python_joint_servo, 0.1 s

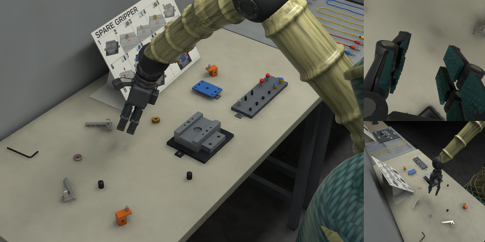R joints 138 -11 -6 97 49 -35 -70, 848 -122 126, 26 24 -94, 59 -81 -4, 45. Torso joints 612. Base. Camera -110 747 1164, 51 -59 -63, -75 -66 0
arm.servo_j([2.414, -0.200, -0.109, 1.687, 0.849, -0.603, -1.225])
arm.gripper.move(0.045)
torso.move(0.612)
base.move(0.000, 0.000, 0.000)

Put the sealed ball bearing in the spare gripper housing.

arm.servo_j([2.339, -0.201, -0.060, 1.585, 0.842, -0.573, -1.247])
arm.gripper.move(0.044)
